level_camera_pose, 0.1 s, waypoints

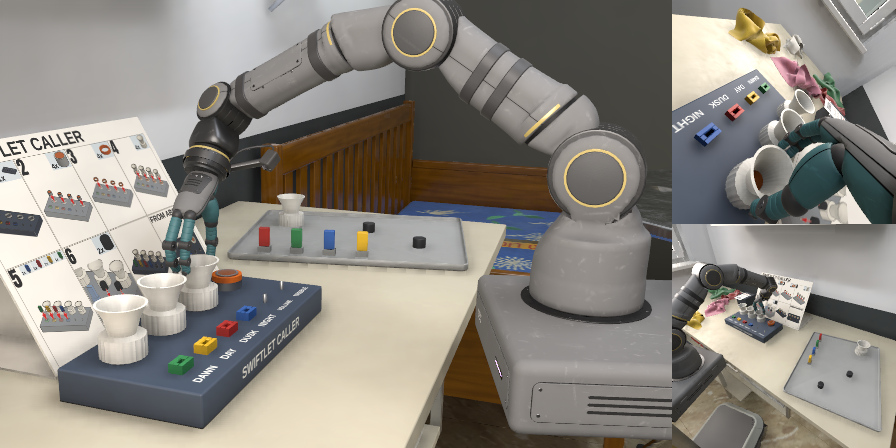R -184 287 945, -1 100 1, -37 0 -93, 60, tips 13 3 105, 20 75 105, 5 75 105. Base. Camera 395, 0 24 97, 100 -1 0
R454572486499600501463500407060t500500500i500500500m500500500 B500500500

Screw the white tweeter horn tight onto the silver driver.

R454572486500600500484500401040t500504500i500494500m500494500
